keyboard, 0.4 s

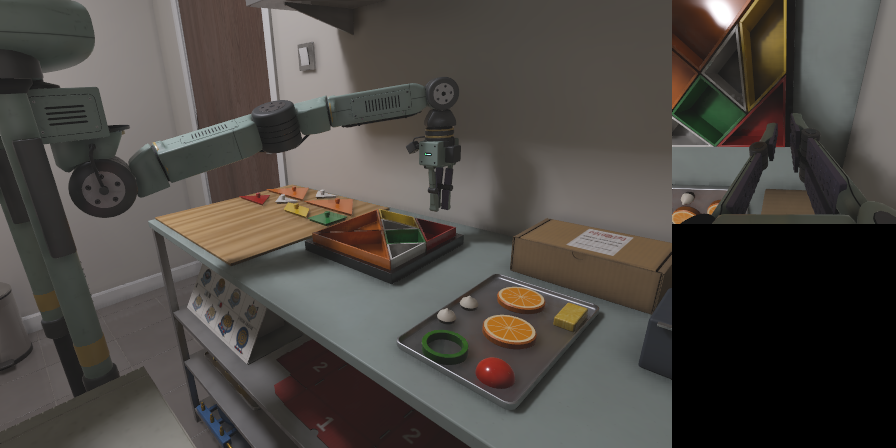R 226 272 892, 0 100 -1, 73 0 68, 16. Base. Camera 369, -2 33 94, 100 6 0

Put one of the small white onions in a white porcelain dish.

> r3 w2
